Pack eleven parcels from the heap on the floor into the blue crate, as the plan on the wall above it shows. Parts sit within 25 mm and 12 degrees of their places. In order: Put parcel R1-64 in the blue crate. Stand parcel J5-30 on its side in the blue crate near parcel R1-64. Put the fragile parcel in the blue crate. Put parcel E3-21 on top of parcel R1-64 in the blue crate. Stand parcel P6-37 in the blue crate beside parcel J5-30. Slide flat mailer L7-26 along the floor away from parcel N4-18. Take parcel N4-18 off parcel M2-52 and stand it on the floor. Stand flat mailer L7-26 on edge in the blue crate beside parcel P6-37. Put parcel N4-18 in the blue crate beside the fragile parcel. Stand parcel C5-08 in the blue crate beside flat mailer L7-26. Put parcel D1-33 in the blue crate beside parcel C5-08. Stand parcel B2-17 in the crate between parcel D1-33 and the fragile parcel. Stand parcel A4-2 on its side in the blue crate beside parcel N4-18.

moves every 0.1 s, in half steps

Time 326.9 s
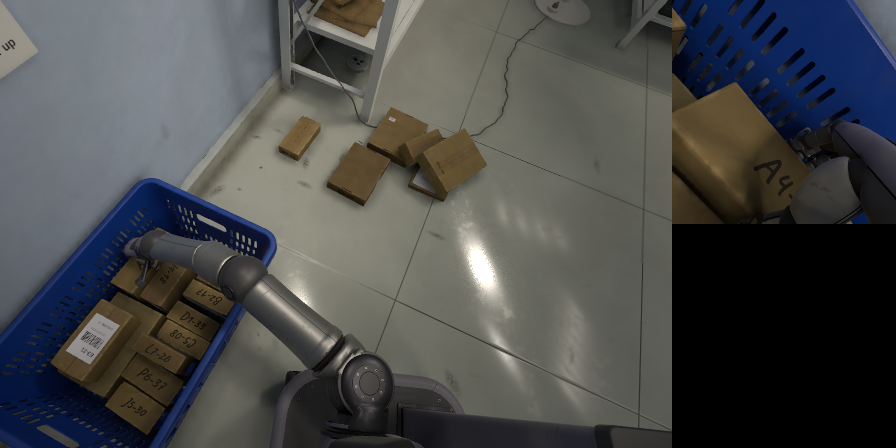C563 R391742335498600497409499541069t514501604i517586605m503580606r489580602e473664299

Rt500498500i500503499m500502500r500502500
Rt499498500i500504499m500503500r500504500
Rt500497500i500505498m500504500r500505500
R502498500t500486497i500512493m500512497r500509499
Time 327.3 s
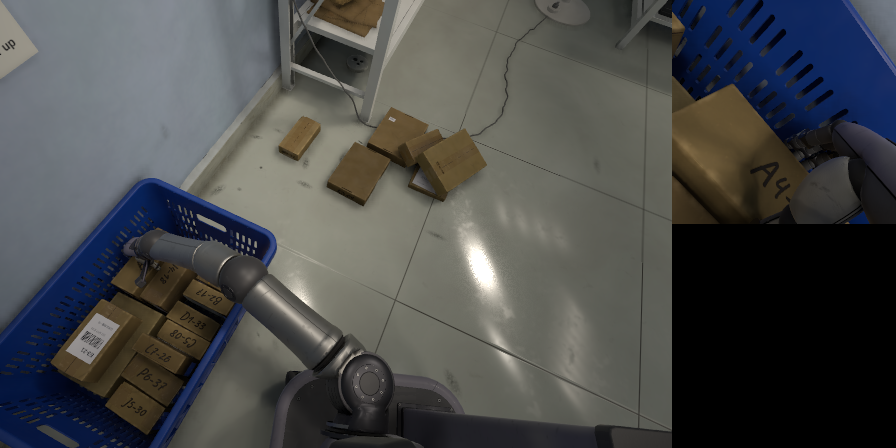C563 R391741335497600497409499541078t513496604i517589604m503584606r489584602e473664299

Rt499486496i500510494m500509498r500508499
Rt499491497i500505497m501505499r500506499
Rt499499500i500501499
R502494500t500503501
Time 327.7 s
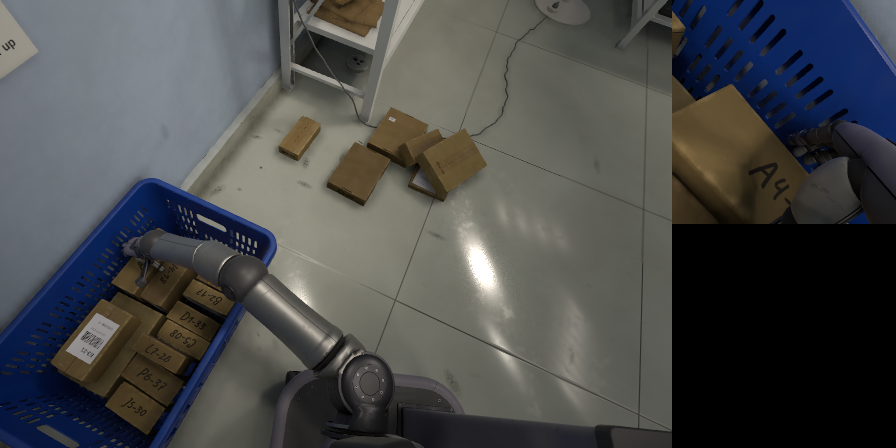C563 R391741335497600497409499541081t512484601i517594602m503592604r489592601e473663299

R502474501500498500500i501499500
R502450501i501499501
R502424501
R504406499
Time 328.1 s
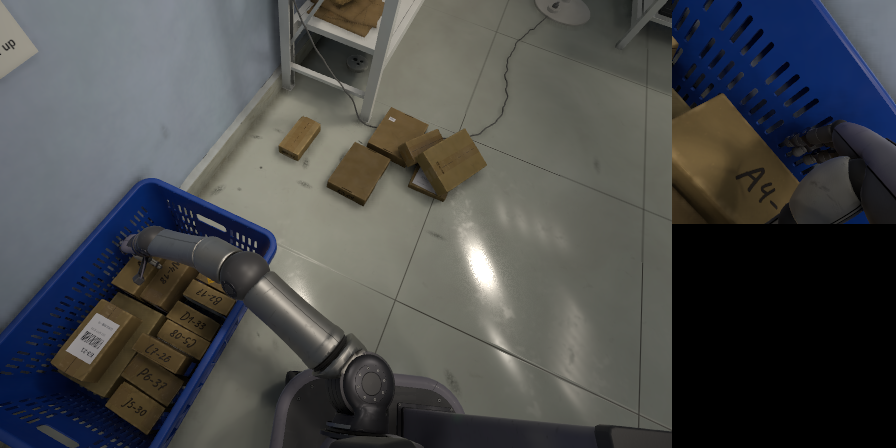C563 R391735335497600497408499540081t513487602i518591603m504592604r489592601e475659299

R509392496
R518384489
R530378482
R540376478e557396498
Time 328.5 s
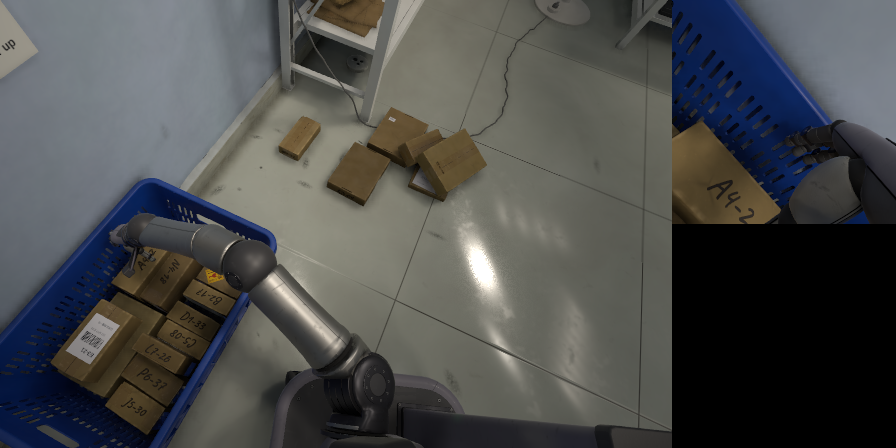C563 R393717334497600497408499540081t513487602i518592603m504592604r489592601e479644299

R545388474e559404495
R548408471500500500500e558414492
R562424461
R579430453
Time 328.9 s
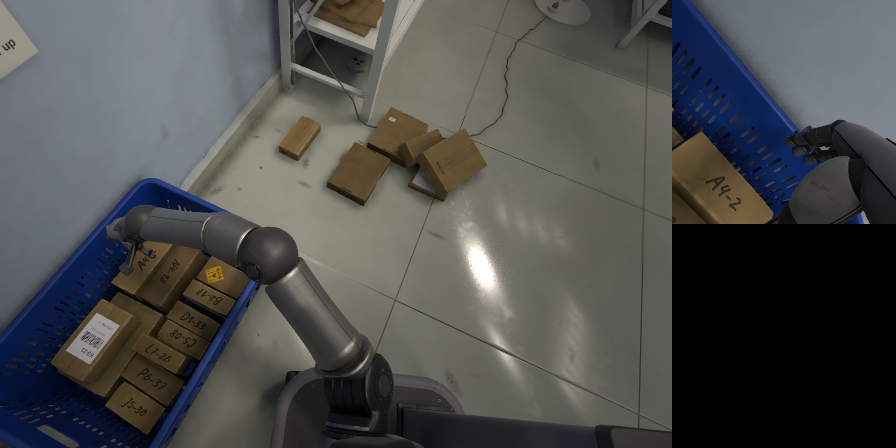C563 R401701329497600497408498540081t513487602i518592603m504592604r489592601e489629298

R593432445
R599432442
R588442447
R572454457
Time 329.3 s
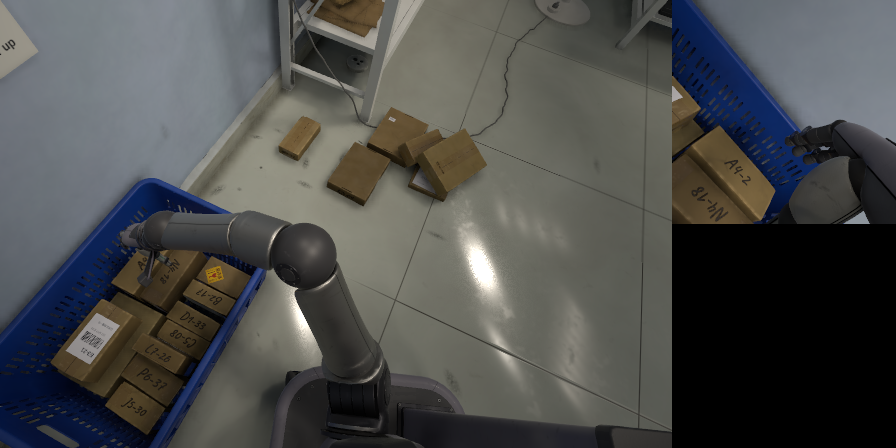C563 R416690320496600497408498540081t513487602i518592603m504592604r489592601e502614292

R545472472
R523484486
hold
hold
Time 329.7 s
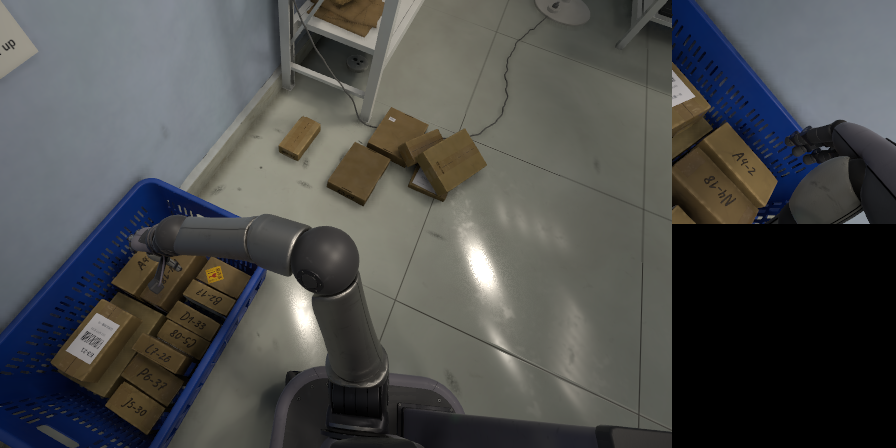C563 R421687317497600497408498540081t513487602i518592603m504592604r489592601e508610289

hold
hold
hold
hold
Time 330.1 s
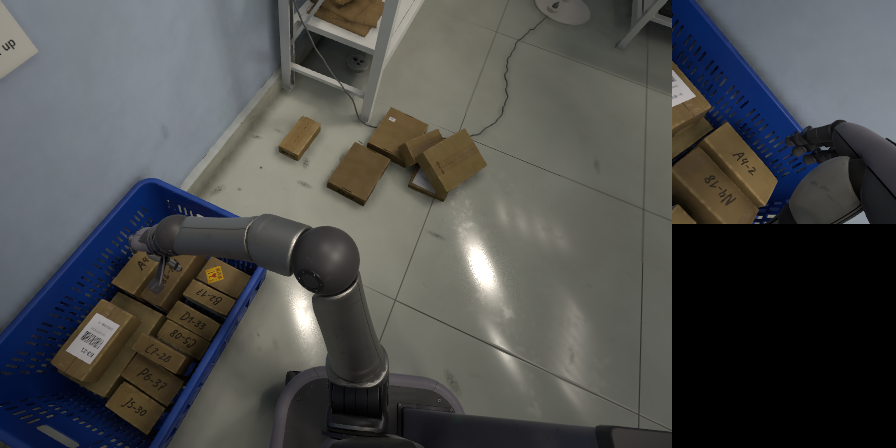C563 R421687317497600497408499540081t513487602i518592603m504592604r489592601e508610289

R500500498
hold
hold
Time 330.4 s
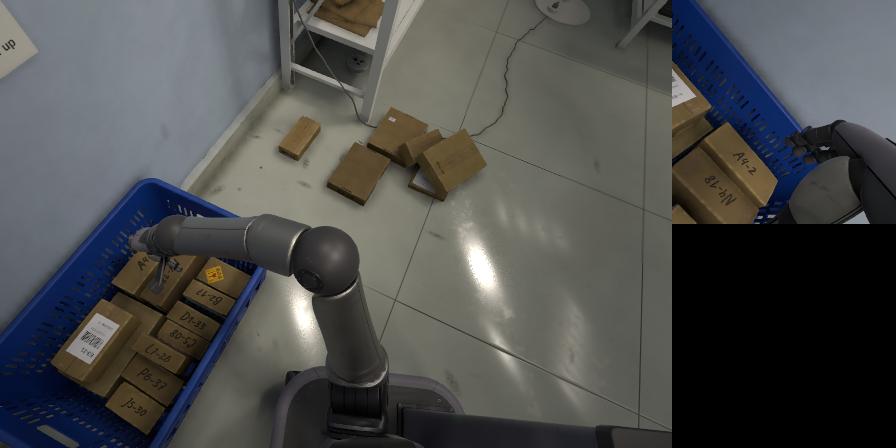C563 R421687317497600497408499540081t513487602i518592603m504592604r489592601e508610289

hold
hold
hold
hold
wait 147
done
